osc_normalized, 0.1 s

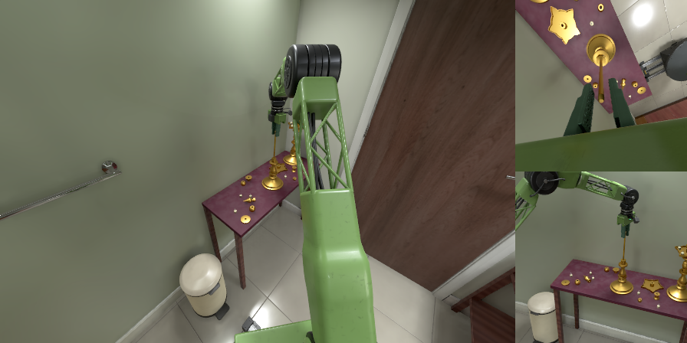R 983 -68 1062, 0 0 -100, -94 -35 0, 26. Base. Head -9 35. Camera 27 182 1504, 81 -12 -58, -15 -99 0

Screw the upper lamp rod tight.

[-0.008, 0.018, 0.003, 0.010, -0.030, 0.028, 0.21, 0.000, 0.000, 0.000, 0.000, 0.000]
